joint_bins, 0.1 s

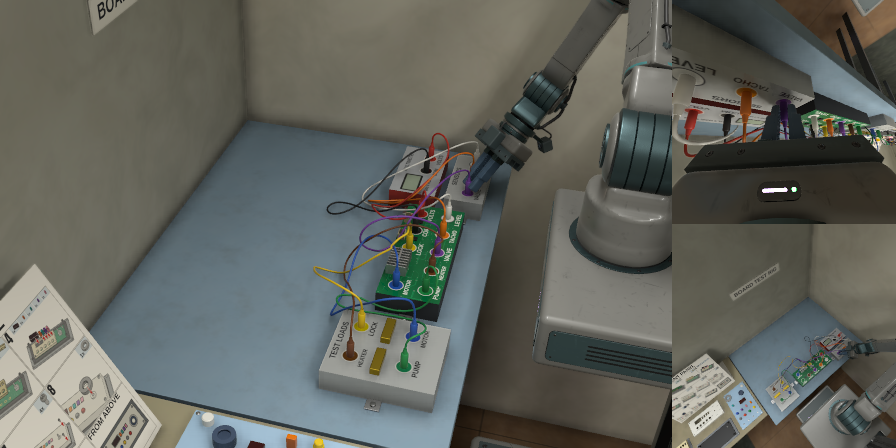R joints 91 55 26 117 31 31 -142, 324 -307 62, 49 42 -76, -64 77 0, 11. Torso joints 606. Base. Camera 215 1172 1008, 21 -78 -58, -96 -26 1

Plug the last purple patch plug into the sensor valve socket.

128 128 128 128 128 128 128 50 128 128 128 128
